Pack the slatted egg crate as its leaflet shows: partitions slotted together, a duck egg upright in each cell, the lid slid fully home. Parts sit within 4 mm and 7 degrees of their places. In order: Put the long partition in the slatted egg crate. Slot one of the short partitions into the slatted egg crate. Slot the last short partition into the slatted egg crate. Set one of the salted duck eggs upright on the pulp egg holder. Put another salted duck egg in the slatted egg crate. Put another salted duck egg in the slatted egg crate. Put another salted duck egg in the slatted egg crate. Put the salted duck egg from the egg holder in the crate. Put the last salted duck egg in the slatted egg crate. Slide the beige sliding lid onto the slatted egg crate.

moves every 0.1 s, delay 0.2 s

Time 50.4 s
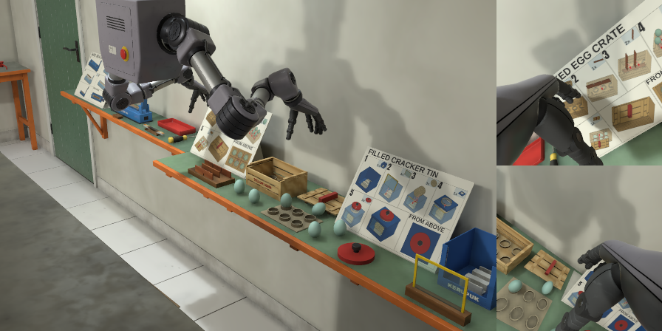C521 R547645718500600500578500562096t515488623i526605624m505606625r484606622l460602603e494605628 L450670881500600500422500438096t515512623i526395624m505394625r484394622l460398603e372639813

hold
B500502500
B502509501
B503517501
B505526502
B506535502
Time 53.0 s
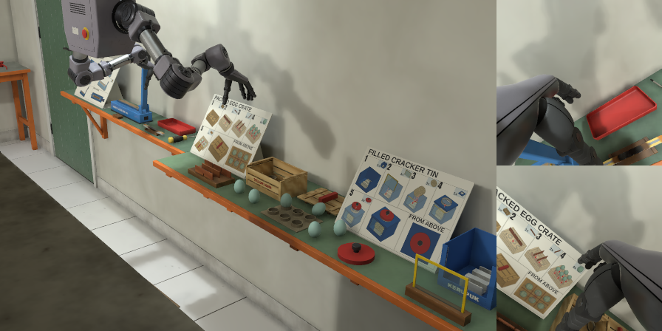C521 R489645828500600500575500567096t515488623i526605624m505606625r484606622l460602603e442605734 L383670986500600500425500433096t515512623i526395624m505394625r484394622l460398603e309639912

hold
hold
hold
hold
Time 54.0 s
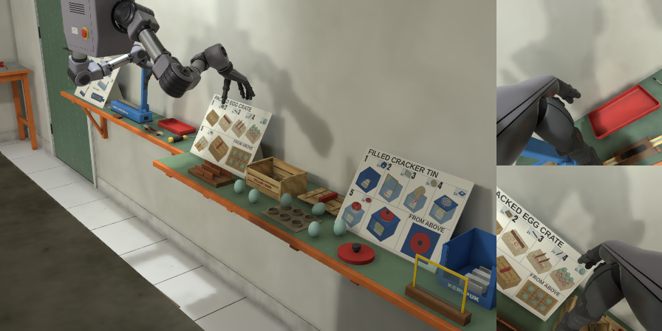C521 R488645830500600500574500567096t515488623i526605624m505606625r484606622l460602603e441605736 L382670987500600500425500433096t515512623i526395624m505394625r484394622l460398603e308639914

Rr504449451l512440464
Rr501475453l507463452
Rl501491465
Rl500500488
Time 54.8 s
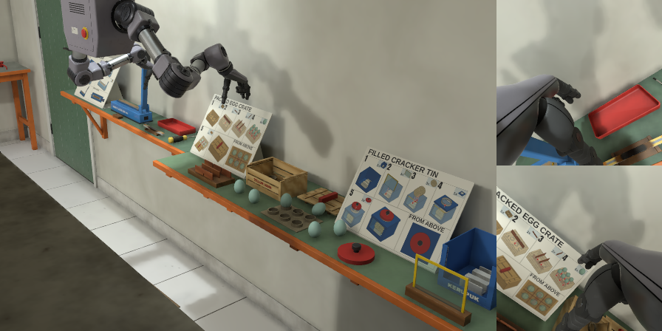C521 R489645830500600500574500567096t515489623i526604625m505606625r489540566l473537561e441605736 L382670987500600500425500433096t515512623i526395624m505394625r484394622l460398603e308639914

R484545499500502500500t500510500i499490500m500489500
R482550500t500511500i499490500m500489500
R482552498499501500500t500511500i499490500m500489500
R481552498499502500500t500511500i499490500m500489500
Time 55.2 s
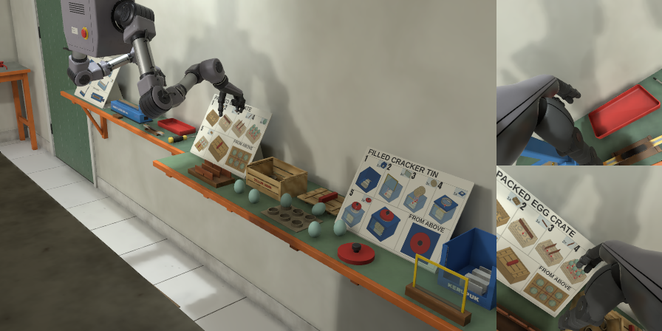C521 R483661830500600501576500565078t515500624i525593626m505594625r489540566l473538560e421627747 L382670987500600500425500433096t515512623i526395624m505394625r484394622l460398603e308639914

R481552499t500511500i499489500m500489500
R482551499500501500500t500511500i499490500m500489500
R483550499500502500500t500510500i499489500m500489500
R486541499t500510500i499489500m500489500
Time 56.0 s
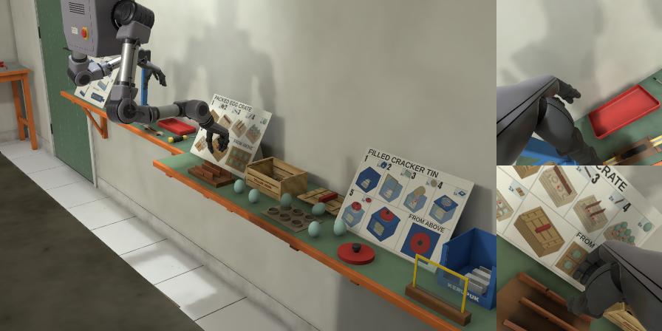C521 R469701829499600500578501563027t515525624i522568626m505566625r489540566l473538560e386640766 L382670987500600500425500433096t515512623i526395624m505394625r484394622l460398603e308639914

Rt500503499i500497499m500497499
Rt500499500i500499500m500499500
Rt500499500
R501500500t500505499i500498499m500498499r500500499l500500499
Rt500502500i500501500m500501500
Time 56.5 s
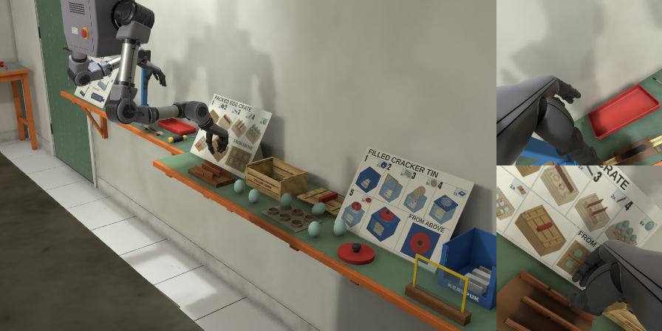C521 R469701829500600500578500563019t515529624i522563626m505563625r489540566l473538560e386640767 L382670987500600500425500433096t515512623i526395624m505394625r484394622l460398603e308639914

Ri500501500m500501500r500500501l500499500
Rm500501501r500500501l500500501
hold
hold
R501512499500501499500
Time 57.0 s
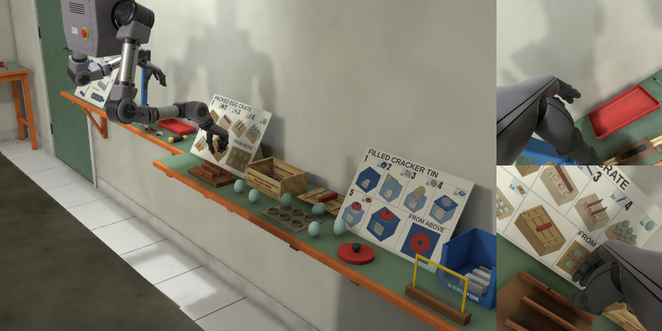C521 R469701829499600500578500563018t515530624i522563625m505564625r489540566l473537560e386640767 L382670987500600500425500433096t515512623i526395624m505394625r484394622l460398603e308639914

R501525499
R500531499
R500532500
R501528500
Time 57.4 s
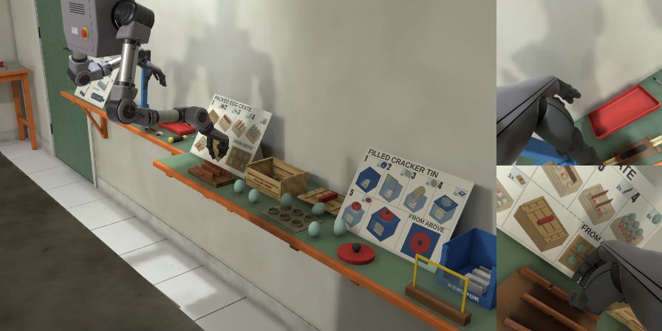C521 R470708829500600500578500562018t515530624i522563625m505563626r489540566l473538560e386641768 L382670987500600500425500433096t515512623i526395624m505394625r484394622l460398603e308639914

R500522500
R500512500
hold
hold
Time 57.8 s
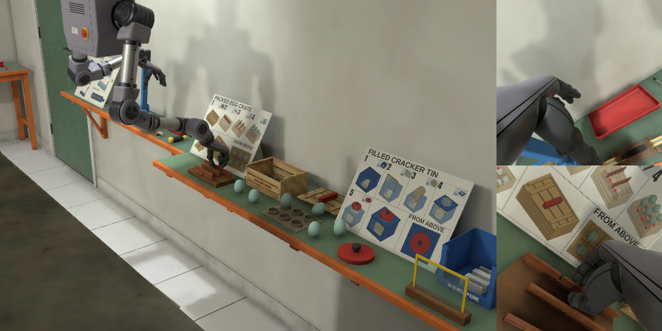C521 R470719828500600500578500562018t515530624i522563625m505563626r489540566l473538560e387642772 L382670987500600500425500433096t515512623i526395624m505394625r484394622l460398603e308639914

hold
Rt500503500i500496500m500496500
Rt500504500i499495500m500494500
Rt500504500i499494500
Rt500504501i499494500m500494500
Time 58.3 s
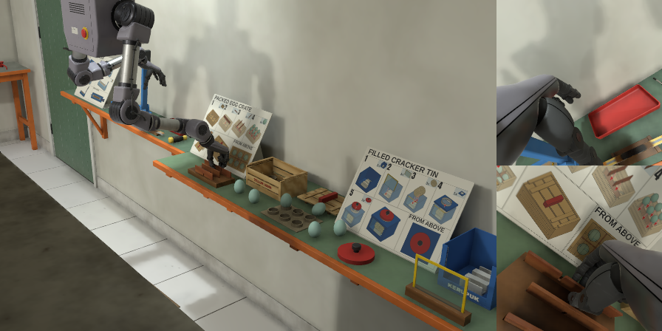C521 R470720829500600500578500562015t515532624i522562626m505561626r489540566l473538560e387643773 L382670987500600500425500433096t515512623i526395624m505394625r484394622l460398603e308639914

Rt500504501i499494500m500494500
Rt500505500i499494500m500494500
Rt500507499m500496499
R500501499t500505499i500497499
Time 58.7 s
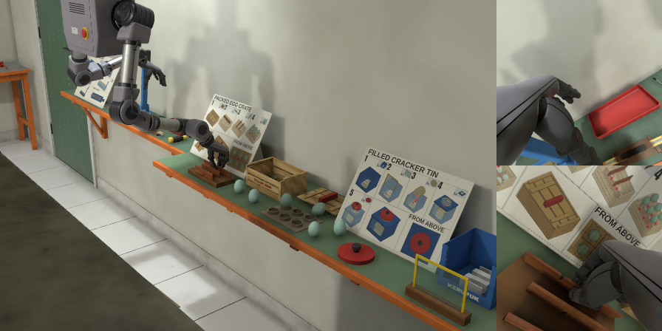C521 R470720829500600500578500562004t515536625i521555626m505555626r489540566l473538560e387643773 L382670987500600500425500433096t515512623i526395624m505394625r484394622l460398603e308639914

Rt501511496i500495497m500495497r500501498l500500498
Rt502517493i499492496m500492495r500500497
R500495500t502519493i499491496m500491495r500500497l500500497
R500485500t502517493r500500497
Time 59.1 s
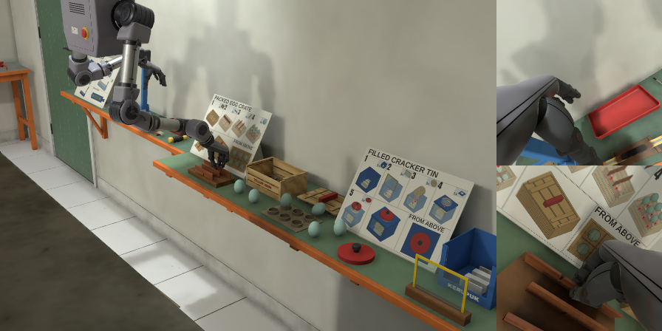C521 R470720828500600500578500562000t515538625i521553625m505553626r489540565l473538559e387642773 L382670987500600500425500433096t515512623i526395624m505394625r484394622l460398603e308639914

R501473498r500500497l500500498
R504460494r500500497l500500498
R513455486i499490496r500500497l500500498
R524460475500499501500
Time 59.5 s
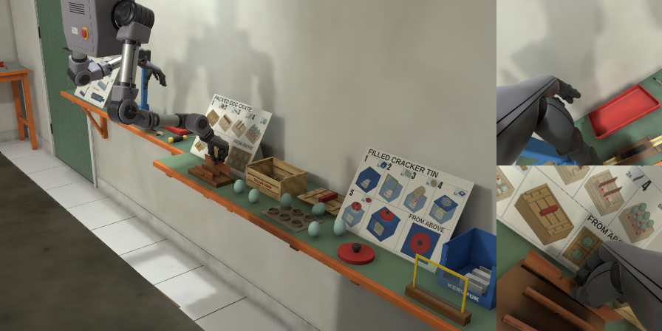C521 R470711828500600500578500562000t515539624i521553625m505552625r489540561l473538556e386642770 L382670987500600500425500433096t515512623i526395624m505394625r484394622l460398603e308639914

R534472467500498500500r500501497l500501498
R542485463501498500500
R546495464501497500500
R549498466501496499500t502517494r500501499l500501498
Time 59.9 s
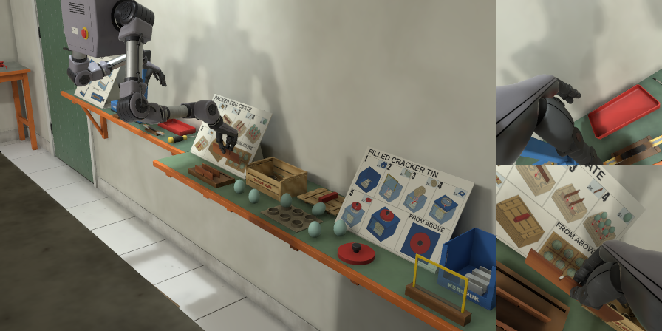C521 R482696816500600500577500564000t515539624i521553625m505552625r488541558l473538554e399633751 L382670987500600500425500433096t515512623i526395624m505394625r484394622l460398603e308639914

R552499470501496499500
R555500474501495498500
R555500481501494498500r500501499l500501499
R556500486501493498500
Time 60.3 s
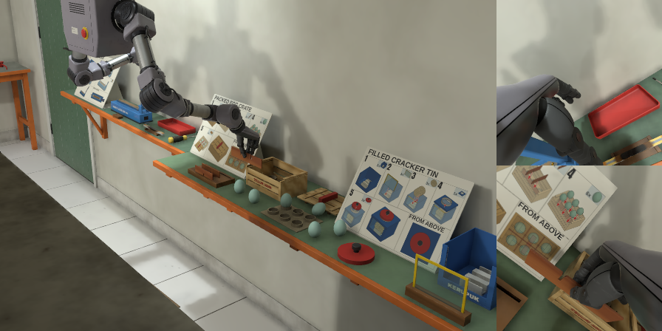C521 R504695802501600502573498568000t515539624i521553625m505552625r488542556l472539552e423619739 L382670987500600500425500433096t515512623i526395624m505394625r484394622l460398603e308639914

R549499491501493499500
R537499494500495499500
R521500497500497499500
R508501499
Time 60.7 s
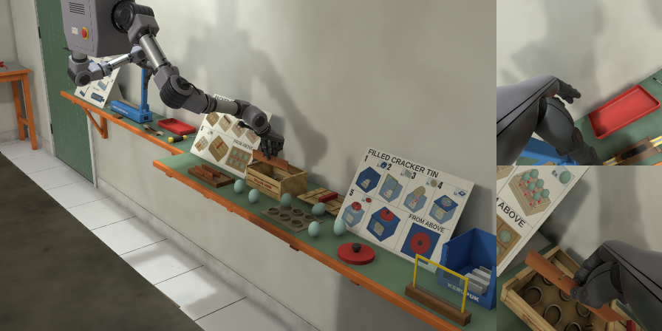C521 R527695796503600504566495575000t515539624i521553625m505552625r488543556l472540551e439617746 L382670987500600500425500433096t515512623i526395624m505394625r484394622l460398603e308639914

hold
hold
hold
hold
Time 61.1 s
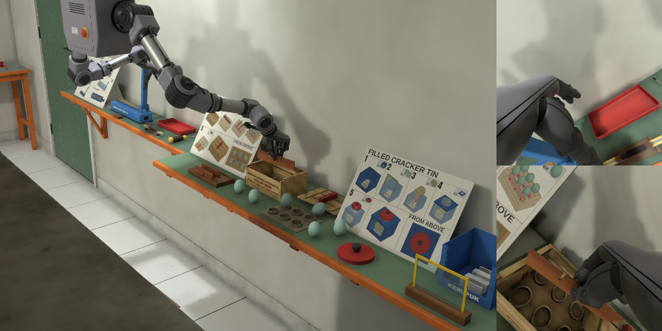C521 R530695795503600504565495576000t515539624i521553625m505552625r488543556l472540551e443618750 L382670987500600500425500433096t515512623i526395624m505394625r484394622l460398603e308639914

R502504501498497500500
R503508502497495501500
R502513503498496501500
R501516501
R500517500500502500500
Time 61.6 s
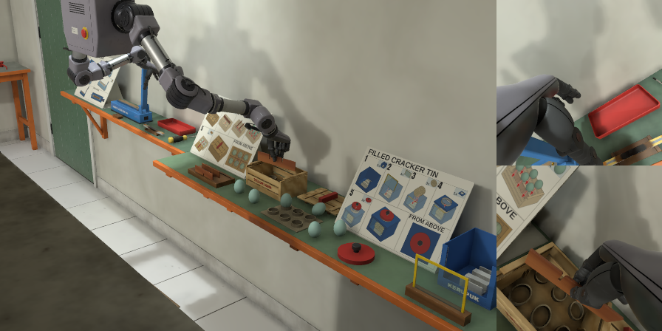C521 R531697796502600502562497579000t515539624i521553625m505552625r488543556l472540551e444620753 L382670987500600500425500433096t515512623i526395624m505394625r484394622l460398603e308639914

R500516500500505500500
R500514500500507500500
R500512500500509500500
R500511500500509500500
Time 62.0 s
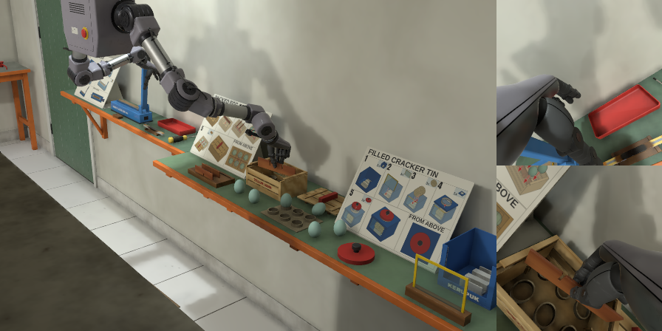C521 R531704796502600501563498577000t515539624i521553625m505552625r488543556l472540551e444624759 L382670987500600500425500433096t515512623i526395624m505394625r484394622l460398603e308639914

R500509500500508499500
R500506500499507500500
R500505500499505500500
hold
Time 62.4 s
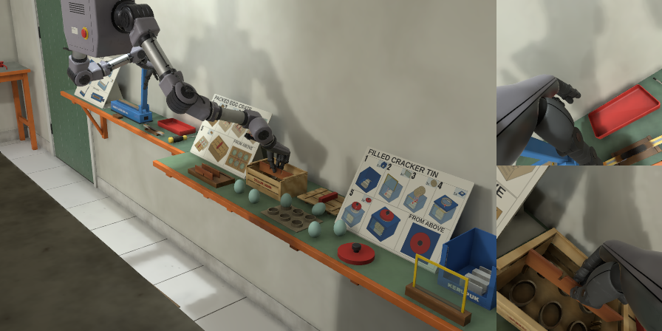C521 R531709796502600501573498569000t515539624i521553625m505552625r488543556l472540551e442627762 L382670987500600500425500433096t515512623i526395624m505394625r484394622l460398603e308639914

hold
hold
hold
R500500500501500500500
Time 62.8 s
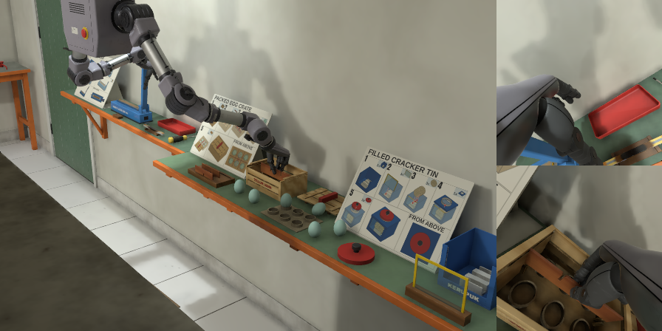C521 R531710796502600500576498565000t515539624i521553625m505552625r488543556l472540551e441628763 L382670987500600500425500433096t515512623i526395624m505394625r484394622l460398603e308639914

R501502500
R501504500
R500505500
R499505500
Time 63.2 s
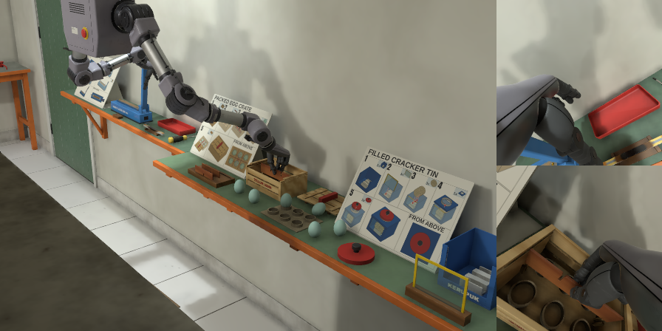C521 R531711796502600501576498565000t515539624i521553625m505552625r488543556l472540551e441628763 L382670987500600500425500433096t515512623i526395624m505394625r484394622l460398603e308639914

R500505500
R500505500
R500505500
R500506500
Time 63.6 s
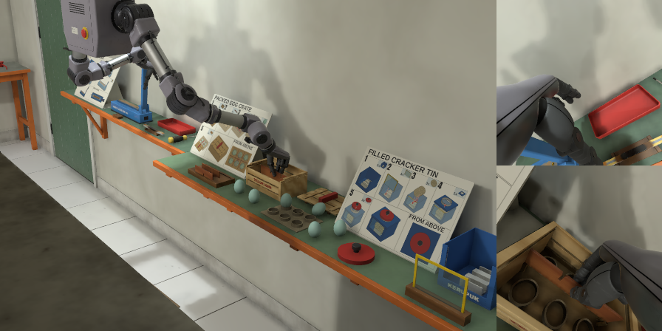C521 R531713796502600501576498565000t515539624i521553625m505552625r488543556l472540551e442629765 L382670987500600500425500433096t515512623i526395624m505394625r484394622l460398603e308639914

R500506500
R500505500
R500505500t503516494
R500505500
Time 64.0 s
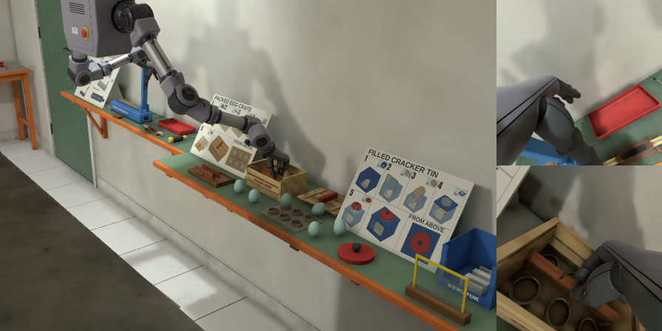C521 R531716796502600501576498565000t515539624i521553625m505552625r488543556l472540551e443629767 L382670987500600500425500433096t515512623i526395624m505394625r484394622l460398603e308639914

R500505500
R500505500
R500505500
R500505500
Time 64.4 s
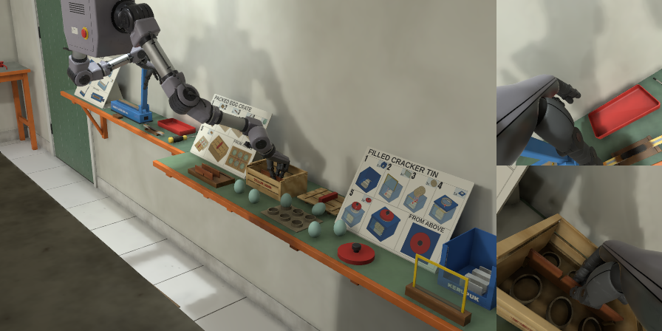C521 R531718796502600501576498565000t515539624i521553625m505552625r488543556l472540551e443630769 L382670987500600500425500433096t515512623i526395624m505394625r484394622l460398603e308639914

R500504500
R500502500
hold
hold
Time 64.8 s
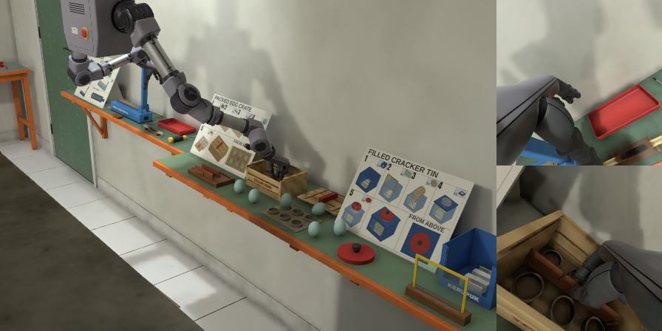C521 R531720796502600501576497565000t515539624i521553625m505552625r488543556l472540551e444630771 L382670987500600500425500433096t515512623i526395624m505394625r484394622l460398603e308639914

Rt501508497i500495498m500496498
Rt499500500i500499500m500499500
Rt500499500i500501500m500501500
hold
Rt501500500i500501500m500501500
Rt500499500i500501500m500501500
Rt500495500i501506500m500506500r500500501
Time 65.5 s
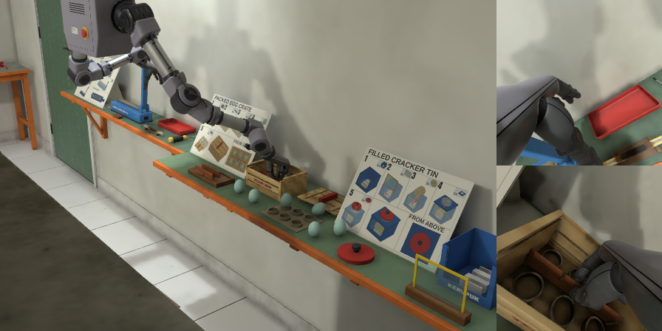C521 R531720796502600501576498565002t515537625i521554626m505553625r488543556l472540551e444630771 L382670987500600500425500433096t515512623i526395624m505394625r484394622l460398603e308639914

Rt500494500i501507500m500508500r500498505l500499504
Rt500496500m500506500r500497506l501498505
Rt500499500r500498507l501498506
Rr500499505l500499504
Rr500500504l500499503
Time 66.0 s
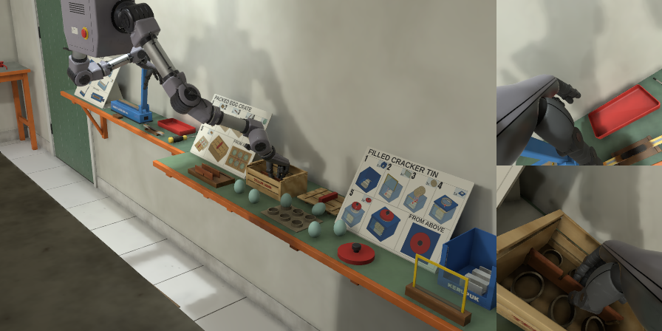C521 R531720796502600501576498565015t515531625i522561626m505561625r489540561l473539555e444630771 L382670987500600500425500433096t515512623i526395624m505394625r484394622l460398603e308639914

R500493500
R500480500l500500501
R500468499
R500458499
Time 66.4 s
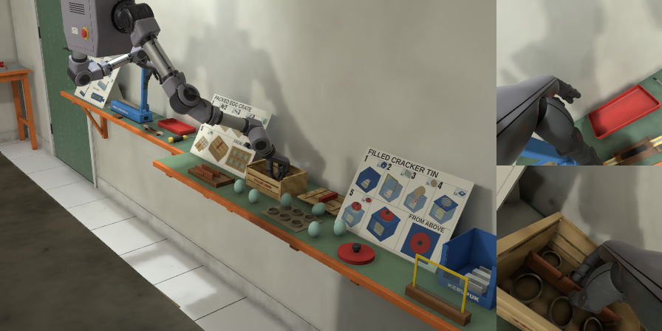C521 R531718796502600501576498565015t515532625i522562626m505561625r489540565l473537559e444630770 L382670987500600500425500433096t515512623i526395624m505394625r484394622l460398603e308639914

R490459500
R471466501500500500500
R453478501
R444486502
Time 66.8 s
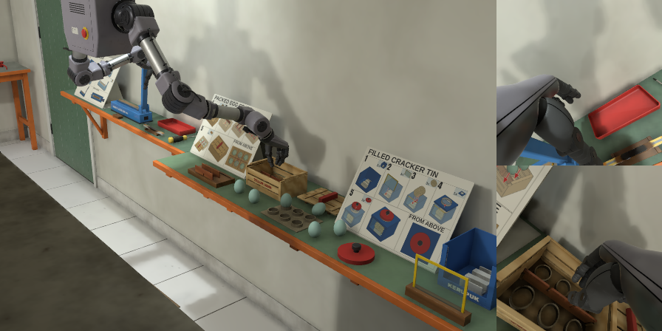C521 R528700796503600501576498565015t515532625i522562626m505561625r489540566l473538559e439625755 L382670987500600500425500433096t515512623i526395624m505394625r484394622l460398603e308639914

R441489502
R439490502
R440490501
R441490501
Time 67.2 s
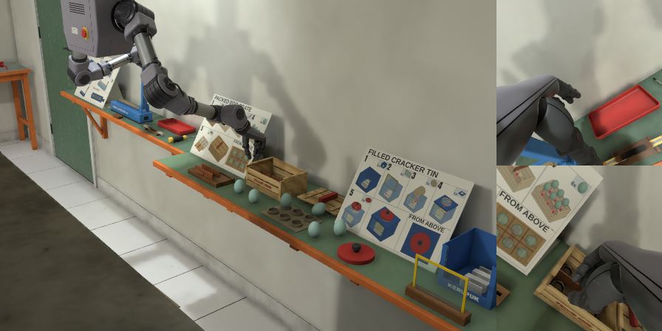C521 R504694797503600500576498565015t515532625i522562626m505561625r489540566l473538559e427614736 L382670987500600500425500433096t515512623i526395624m505394625r484394622l460398603e308639915

R450492501
R462494500
R477496500
R491499500
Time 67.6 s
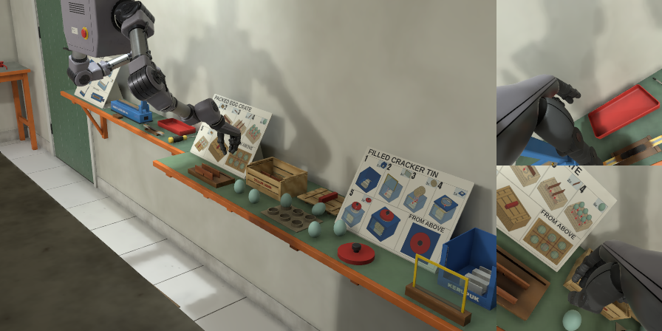C521 R481690798503600501576497565015t515532625i522562626m505561625r489540566l473538559e416605726 L382670987500600500425500433096t515512623i526395624m505394625r484394622l460398603e308639914

R498500500
hold
hold
B498499504
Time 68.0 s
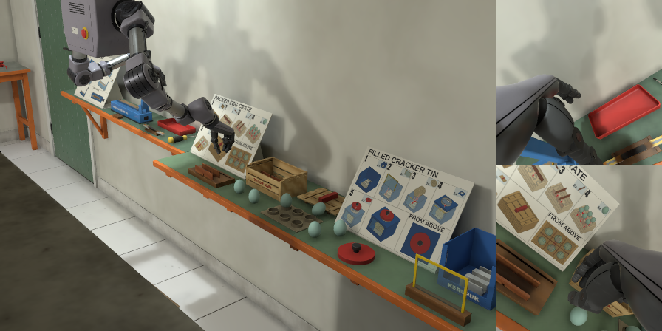C521 R476689798502600501576498565015t515532625i522562626m505561625r489540566l473538559e413603724 L382670987500600500425500433096t515512623i526395624m505394625r484394622l460398603e308639914

B494499516
R500500499 B488499532
B483499548
B479498559
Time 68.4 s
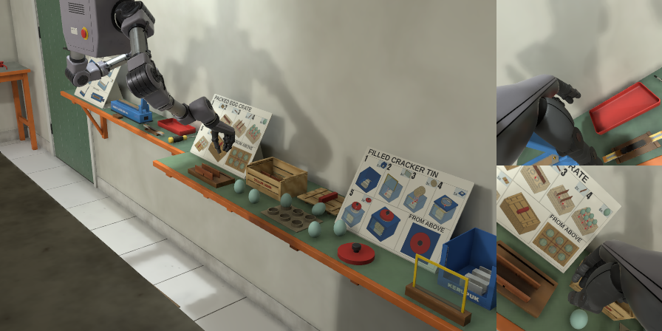C521 R477689800502600501573498568015t515532625i522562626m505561625r489540566l473538559e415602724 L376670986500600500428500431096t515512623i526395624m505394625r484394622l460398603e306639913

B476497564
B475497565
B477498563
B481498553
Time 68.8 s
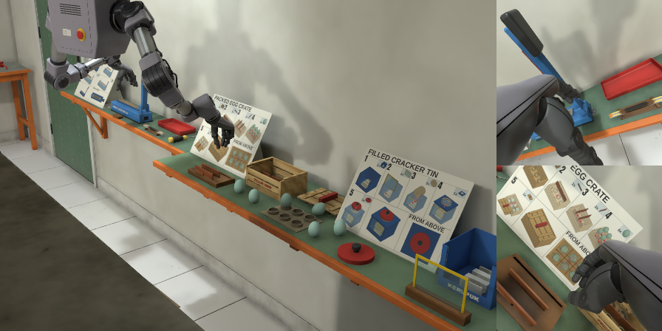C521 R474689815502600501560498580015t515532625i522562626m505561625r489540566l473538559e427602729 L342670980500600500441500419096t515512623i526395624m505394625r484394622l460398603e287639897

B486498540
B491499524
hold
hold
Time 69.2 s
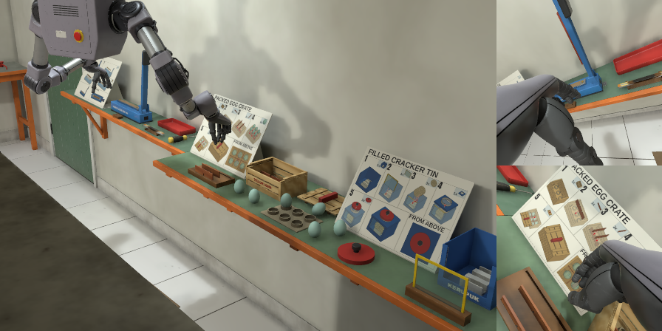C521 R471689827502600501547498588015t515532625i522562626m505561625r489540566l473538559e437602736 L315670970500600500454500411096t515512623i526395624m505394625r484394622l460398603e272639878

hold
hold
hold
hold
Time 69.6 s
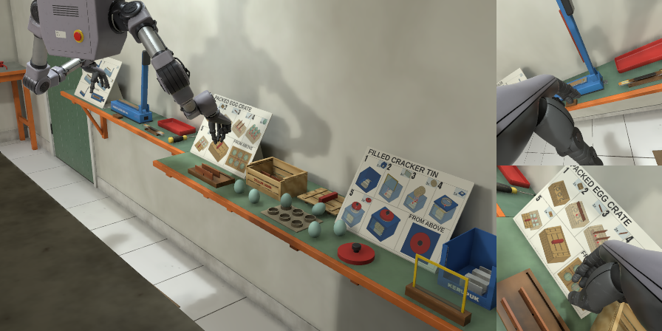C521 R470689827502600502547498588015t515532625i522562626m505561625r489540566l473538559e438602736 L314670970500600500454500411096t515512623i526395624m505394625r484394622l460398603e271639876

hold
R500503500e500503500 L500503500e500503500
R500510500e500511500 L500511500e500511500
R500519500e498519500 L500519500e500518500
R500524500e496526501 L500524500e500522499
R500525501e494527501 L500524500e501521499
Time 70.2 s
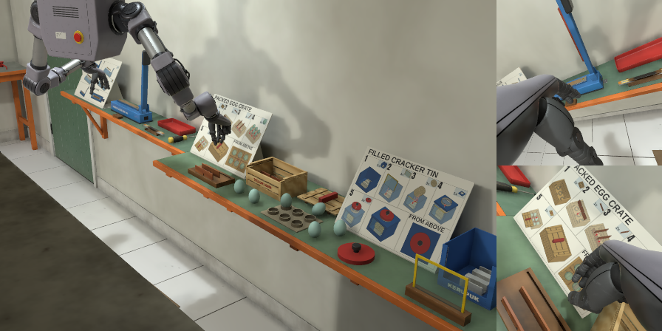C521 R470691827502600502547498588015t515532625i522562626m505561625r489540566l473538559e438604736 L314673970500600500454500411096t515512623i526395624m505394625r484394622l460398603e271641876

R500523500e496524501 L500523500e500521499
R500517500e504516499 L500518500e499520501
R500508500e509505499 L500509500e498514502
R500502500e506500499 L500501500
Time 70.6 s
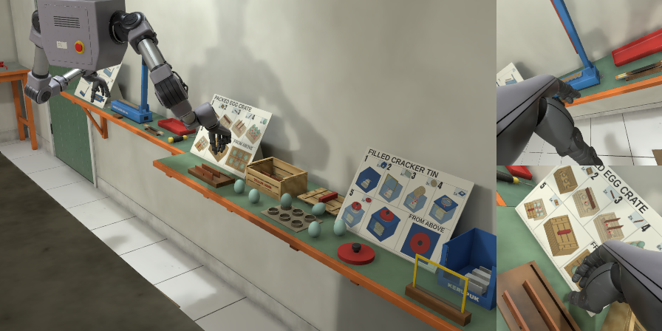C521 R470702827502600502547498588015t515532625i522562626m505561625r489540566l473538559e436616736 L314683970500600500454500411096t515512623i526395624m505394625r484394622l460398603e272651875

hold
hold
hold
R495499500500506500500
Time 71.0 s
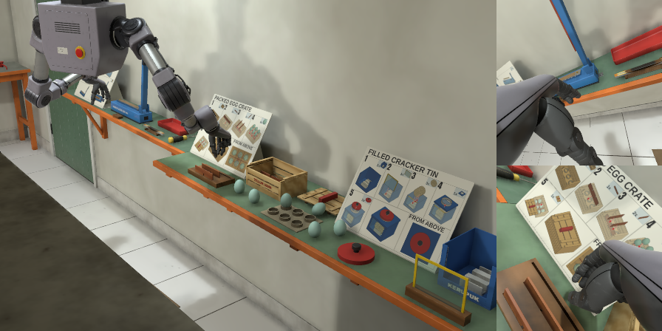C521 R470704827502600502547498588015t515532625i522562626m505561625r489540566l473538559e438617736 L314685970500600500454500411096t515512623i526395624m505394625r484394622l460398603e271654876

R488497501500513501500t500498500i500502500m500502500
R480496502499520501500
R478495502499523501500
R480496502499520501500
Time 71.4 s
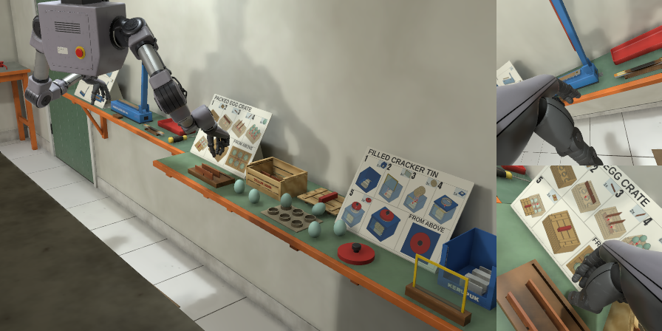C521 R468703827501600502555498583015t515532625i522562626m505562625r489540566l473538559e433620735 L314685970500600500454500411096t515512623i526395624m505394625r484394622l460398603e271654876

R487497501499514501500
R494499500499508500500
R498500500
R500500500500500500500
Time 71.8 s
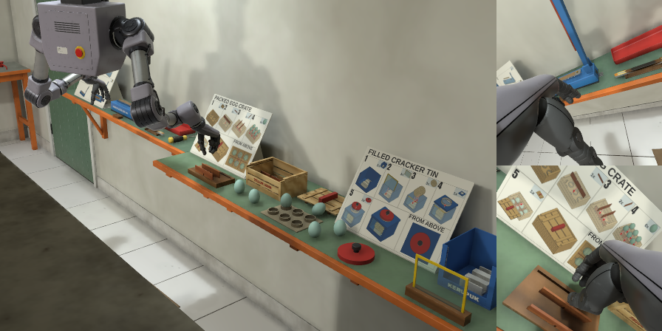C521 R460701828500600500577500564018t515530625i522564626m505563625r489540566l473538559e412634738 L314685970500600500454500411096t515512623i526395624m505394625r484394622l460398603e271654876

hold
R500500500
R499503500
R499513500
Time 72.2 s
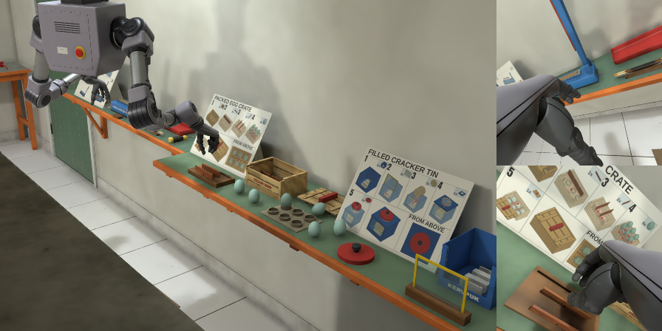C521 R459701828500600500578500562018t515530625i522564626m505563625r489540566l473538559e410635739 L314685970500600500454500411096t515512623i526395624m505394625r484394622l460398603e271654876

R499523499
R499531499
R499532500
R500529500
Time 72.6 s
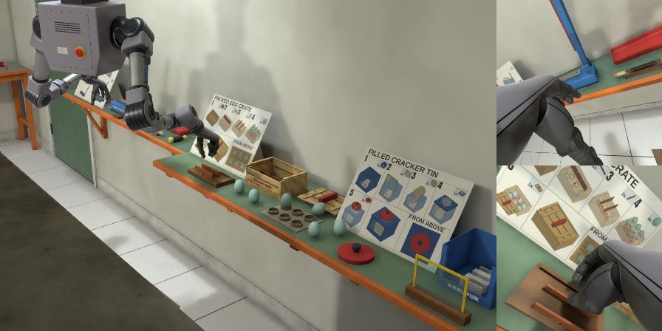C521 R459707828500600500578500562018t515530625i522564626m505563625r489540566l473538559e406638741 L314685970500600500454500411096t515512623i526395624m505394625r484394622l460398603e271654876

R500522500
R500513500
hold
R500500500
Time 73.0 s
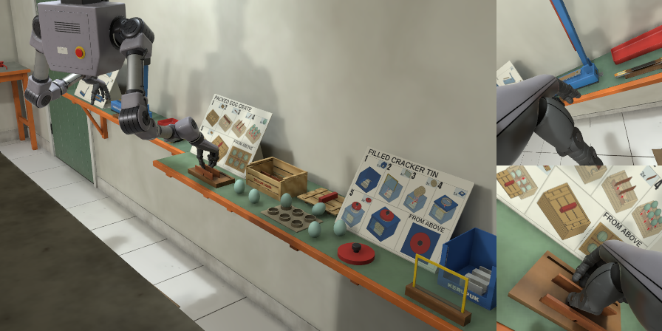C521 R459719828500600500578500562018t515530625i522564626m505563625r489540566l473538559e401643746 L314685970500600500454500411096t515512623i526395624m505394625r484394622l460398603e271654876

hold
Rt500503500i500497500m500498500
Rt500506500i499494500m500495500
Ri499494500m500495500
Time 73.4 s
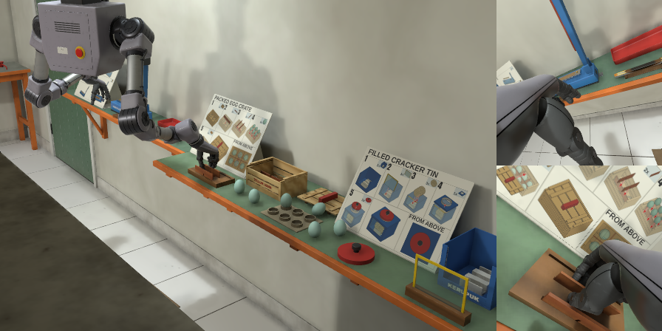C521 R459720828500600500578500562018t515530625i522564626m505563625r489540566l473538559e400644747 L314685970500600500454500411096t515512623i526395624m505394625r484394622l460398603e271654876

Rt500506500i499493500m500494500
Rt500505500i499493500m500494500
Rt500505500i499493500m500494500
R500498500t500505500m500495500
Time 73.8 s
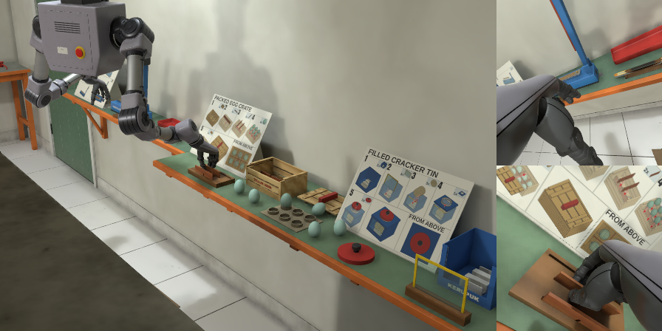C521 R459720828500600500578500562007t515536625i521557626m505558626r489540566l473538559e400644747 L314685970500600500454500411096t515512623i526395624m505394625r484394622l460398603e271654876

R500491500t500507497i500495498m500498498
R501480500t501514494i499493496m500495496r500500497l500500498
R504467499500502500500t502519492i499490496m500493495
R508456499500505500500r500500497l500500497
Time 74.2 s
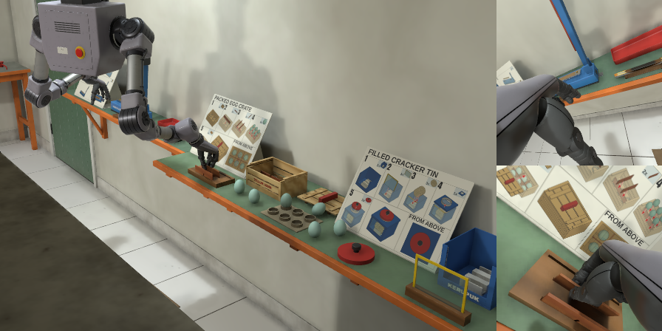C521 R459718828500600500578500562001t515538625i521553626m505554626r489540566l473538559e401643746 L314685970500600500454500411096t515512623i526395624m505394625r484394622l460398603e271654876

R518452499500513500500t502517494r500500497
R528453498500520499500i499489496l500500498
R540463495500526499500r500500497l500500498
R550474491499530499500
